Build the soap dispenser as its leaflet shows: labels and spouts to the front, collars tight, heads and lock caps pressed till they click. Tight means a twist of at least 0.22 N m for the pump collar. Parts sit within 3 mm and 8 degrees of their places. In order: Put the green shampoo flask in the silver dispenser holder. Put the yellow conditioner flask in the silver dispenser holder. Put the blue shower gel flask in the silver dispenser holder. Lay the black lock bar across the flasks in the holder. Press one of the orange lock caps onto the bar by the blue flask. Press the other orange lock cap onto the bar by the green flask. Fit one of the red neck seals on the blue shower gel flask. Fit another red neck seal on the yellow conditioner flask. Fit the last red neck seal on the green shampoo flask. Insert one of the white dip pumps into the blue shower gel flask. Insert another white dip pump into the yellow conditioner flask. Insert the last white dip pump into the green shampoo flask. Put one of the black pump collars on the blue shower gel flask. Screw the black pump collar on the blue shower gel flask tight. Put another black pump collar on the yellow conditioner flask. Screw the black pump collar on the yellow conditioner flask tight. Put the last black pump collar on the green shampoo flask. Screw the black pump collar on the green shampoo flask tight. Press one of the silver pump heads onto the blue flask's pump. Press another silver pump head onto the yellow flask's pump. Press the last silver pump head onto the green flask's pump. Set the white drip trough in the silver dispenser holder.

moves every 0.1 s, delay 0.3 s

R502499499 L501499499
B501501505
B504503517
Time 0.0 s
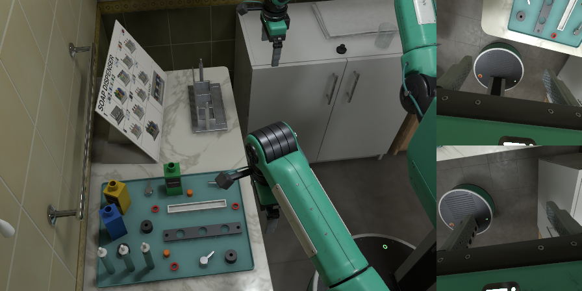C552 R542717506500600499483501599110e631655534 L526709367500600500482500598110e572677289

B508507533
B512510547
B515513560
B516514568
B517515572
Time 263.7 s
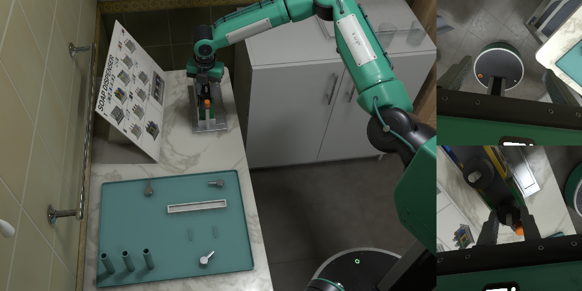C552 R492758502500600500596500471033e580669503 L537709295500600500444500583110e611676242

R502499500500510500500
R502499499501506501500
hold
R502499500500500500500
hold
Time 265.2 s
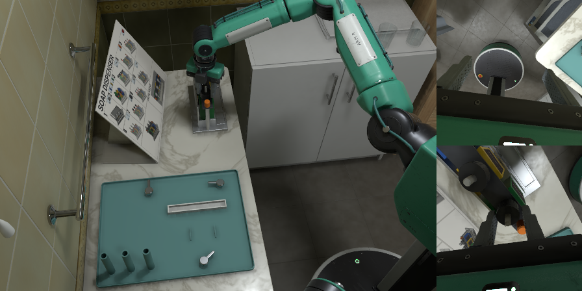C552 R492758502500600500598500480039e580669504 L537709295500600500444500583110e611676242

R502498500500449500500
R501498499500449500500
R501499499500449500500
R501499500500449500500
R501499500500462500500
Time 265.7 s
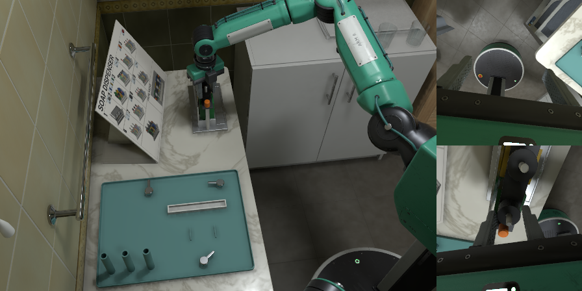C552 R492758502500600500576500565039e581673505 L537709295500600500444500583110e611676241

R501499500500481500500
R504499499500495499483
hold
hold
R503499499
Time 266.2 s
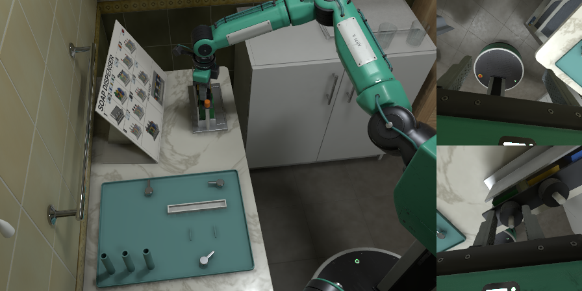C552 R491758502499600499523501597039e582675506 L537709295500600500443500582110e611676241

R502499499501505500500
R502499499500523500500e497503500
R502499499500542499500
R503499499500551499500
R503500499500550500500
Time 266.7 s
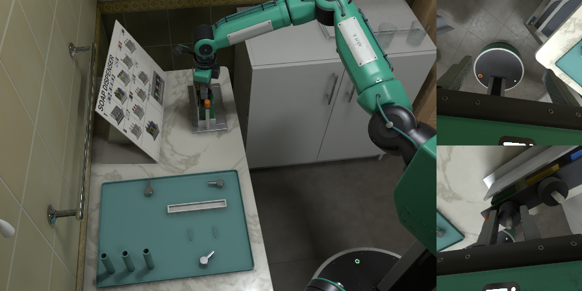C552 R492758502499600500528500596033e582675506 L537709295500600500444500583110e611676241

R501498499500494500500
hold
hold
hold
hold
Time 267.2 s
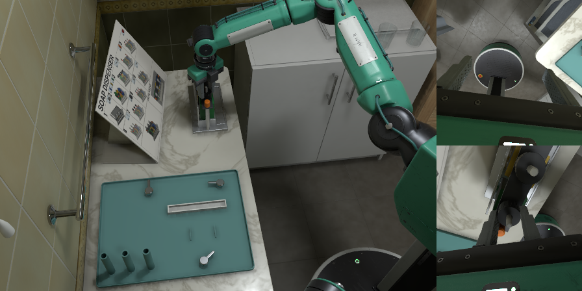C552 R492758502501600500563500578032e581674506 L537709295500600500443500583110e611676241

R501498499500504501500
R501498500500509501500
R501498500500513501500
R501498500499514501500
R501498500500512501500
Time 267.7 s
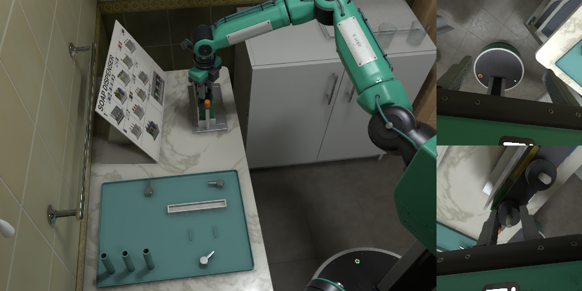C552 R492758502501600500564500577032e581674505 L537709295500600500443500583110e611676241

R501498499500510501500
R501498499
hold
hold
R501498499500502500514
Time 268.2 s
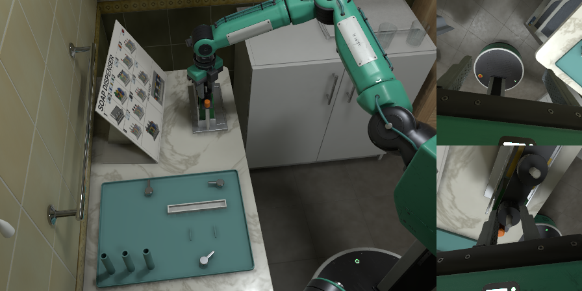C552 R492758502500600500577500564032e581673505 L537709295500600500444500583110e611676241

R501498499500502500506
hold
hold
R502492501
R502481500
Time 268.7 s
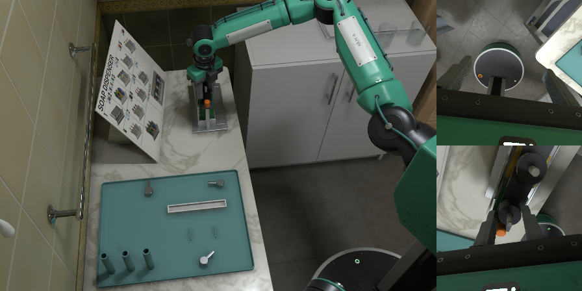C552 R492758502500600500578500563038e581673505 L537709295500600500443500583110e611676241

R499472495500495501500
R494469486500487500504
R487475476500480500500
R481486466500475500500
R479496463500472500500
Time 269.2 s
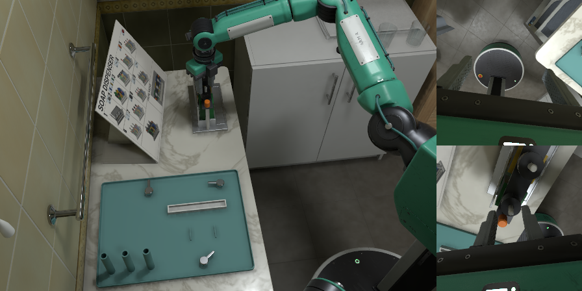C552 R491748500500600500572500569041e582672505 L538708295500600500444500583110e611676241

R480501463501470500500
R482503466501471500500
R483504467500471501500
R483505469500471501500
R484506470500471500500
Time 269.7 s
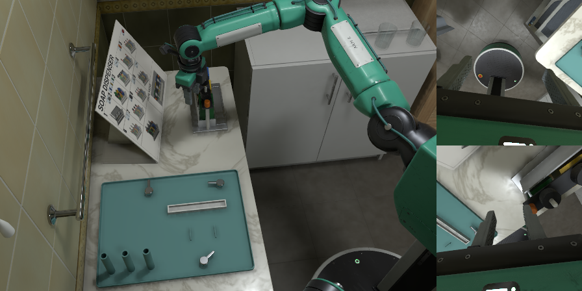C552 R480746482500600500531500595042e571679503 L537709295500600500444500583110e611676242

R484507470500471500504
R484508471500471500500
R485509472500471501500
R486510472501471501500
R486510472501471501500
